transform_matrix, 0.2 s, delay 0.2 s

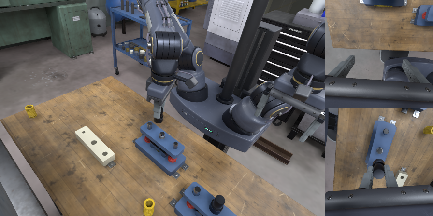R 441 -13 204, 0 0 -100, 91 41 1, 24. L 294 288 290, 0 0 -100, 0 -100 0, 110. Base. Camera 806 318 636, -58 -50 -64, -71 70 9
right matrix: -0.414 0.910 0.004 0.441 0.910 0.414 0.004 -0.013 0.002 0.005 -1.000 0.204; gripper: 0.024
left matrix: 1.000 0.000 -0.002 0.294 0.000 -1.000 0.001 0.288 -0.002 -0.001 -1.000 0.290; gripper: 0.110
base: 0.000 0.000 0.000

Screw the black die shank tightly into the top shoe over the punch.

right matrix: -0.497 0.868 0.003 0.437 0.868 0.497 0.010 0.008 0.007 0.007 -1.000 0.175; gripper: 0.000
left matrix: 1.000 0.000 -0.001 0.293 0.000 -1.000 0.000 0.289 -0.001 0.000 -1.000 0.290
